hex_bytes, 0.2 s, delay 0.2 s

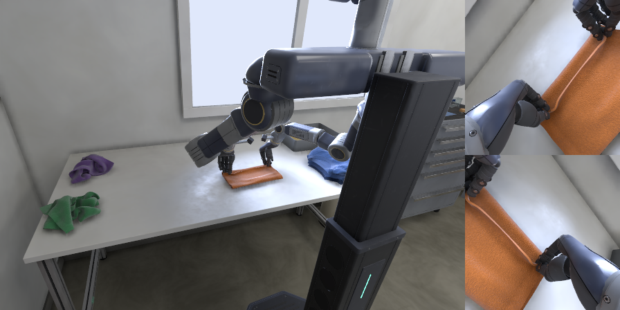R 210 658 1192, 15 97 -20, -59 25 77, 0, tips 16 41 124, 22 51 126, 6 49 125, -12 47 122, -28 49 109. L 10 655 1099, 2 97 -25, 11 -25 -96, 0, tips 14 -36 126, 22 -50 126, 4 -47 125, -12 -47 122, -28 -49 109. Base. Camera 1491, 2 46 89, 100 -4 0

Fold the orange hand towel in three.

7E68057F7800800800FFF8008008008008008008008008008008008008008008007FF7C27E3800800800FFF800800800800800800800800800800800800800800800800800800
